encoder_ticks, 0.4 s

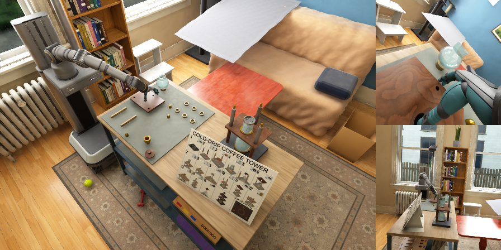R joints -11 75 29 54 11 43 -82, 528 330 40, 0 0 -100, -1 100 0, 81, tips 13 -11 103, 17 89 104, 3 90 105. Torso joints 586. Base. Camera 1528 -315 1063, -46 47 -75, 72 70 -1
1927,2899,2382,2663,2170,2536,1120,81,13,-11,103,17,89,104,3,90,105,586,0,0,2048

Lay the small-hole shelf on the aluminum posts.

1924,2902,2378,2667,2168,2524,1123,81,13,-11,103,17,88,104,3,90,105,586,0,0,2048
